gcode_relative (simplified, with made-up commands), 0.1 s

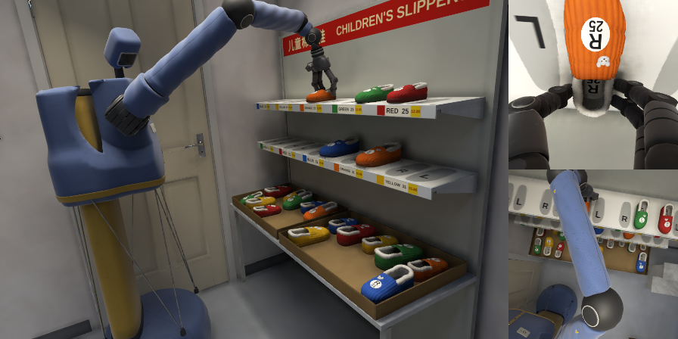R 993 -161 671, 27 3 -96, -13 99 0, 57, tips 0 -41 176, 15 39 178, -15 38 178. Base. Camera 171 -1548 729, 27 93 -26, 95 -31 -9

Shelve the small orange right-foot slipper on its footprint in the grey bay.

G91 G1 X0.4 Y0.1 Z-0.3 A0.0 B0.0 C0.0 S63.9
M100 (thumb) 0.0 -1.9 0.0
M100 (index) 0.0 1.7 0.0
M100 (middle) 0.0 1.7 0.0
